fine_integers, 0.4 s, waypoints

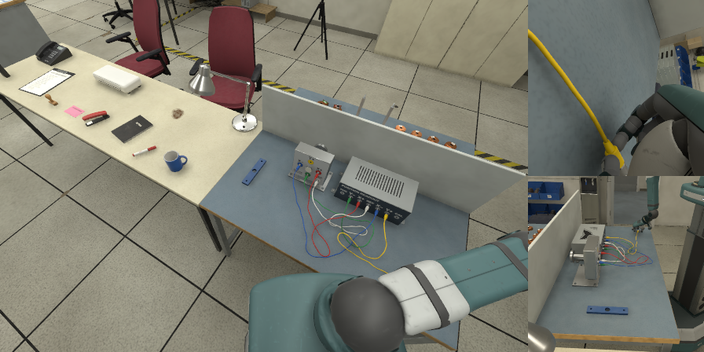R 166 -443 8, -32 -32 -89, 72 -70 0, 1, tips 18 33 107, 19 56 108, 6 44 66. Base. Camera 14 171 1010, 59 -1 -81, -1 -100 0
16560,-44339,789,26642,11257,-6401,140,1830,3335,10661,1863,5574,10846,644,4375,6568,0,0,0

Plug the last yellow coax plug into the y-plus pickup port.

20305,-40671,6772,25606,13287,-6746,0,1832,4133,10171,2156,4370,10049,646,4478,6179,-6,0,1
